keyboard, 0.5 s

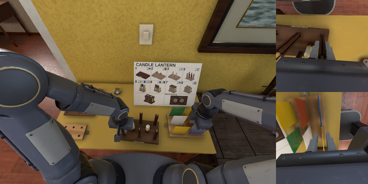R 276 571 247, 0 100 0, -5 0 -100, 22. L -79 623 238, 0 100 0, -99 0 11, 16. Base. Camera 1528, 0 78 62, 100 0 0

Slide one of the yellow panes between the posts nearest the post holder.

R> a37 f6 w3 L> r1 z14
